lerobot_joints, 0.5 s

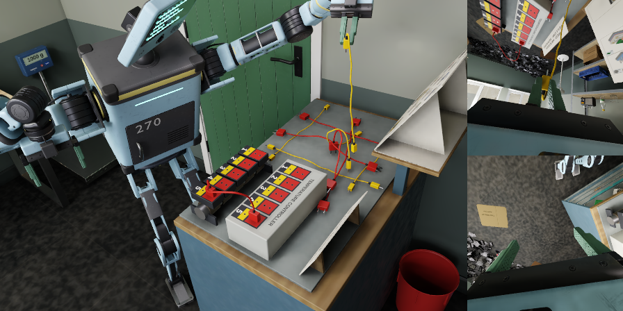R joints 138 77 -80 124 -63 115 -126, 321 -367 310, 0 0 -100, 0 100 0, 110. L joints 144 58 -78 58 118 -100 -37, 533 443 493, 44 -55 -71, 79 62 0, 14. Torso joints 448. Base. Camera 1303 -342 936, -71 36 -60, 52 85 -11
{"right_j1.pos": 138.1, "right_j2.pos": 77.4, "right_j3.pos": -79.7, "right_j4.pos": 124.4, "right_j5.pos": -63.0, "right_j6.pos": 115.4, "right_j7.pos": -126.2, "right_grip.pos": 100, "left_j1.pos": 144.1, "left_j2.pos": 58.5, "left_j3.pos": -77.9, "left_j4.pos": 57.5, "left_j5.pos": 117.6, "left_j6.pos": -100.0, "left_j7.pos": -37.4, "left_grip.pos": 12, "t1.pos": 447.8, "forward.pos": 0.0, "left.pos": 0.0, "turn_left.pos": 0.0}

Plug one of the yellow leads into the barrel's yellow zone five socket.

{"right_j1.pos": 138.0, "right_j2.pos": 77.4, "right_j3.pos": -79.7, "right_j4.pos": 124.4, "right_j5.pos": -63.0, "right_j6.pos": 115.4, "right_j7.pos": -126.2, "right_grip.pos": 100, "left_j1.pos": 142.4, "left_j2.pos": 54.5, "left_j3.pos": -77.5, "left_j4.pos": 57.3, "left_j5.pos": 122.6, "left_j6.pos": -101.3, "left_j7.pos": -41.5, "left_grip.pos": 0, "t1.pos": 448.0, "forward.pos": 0.1, "left.pos": 0.0, "turn_left.pos": 0.0}
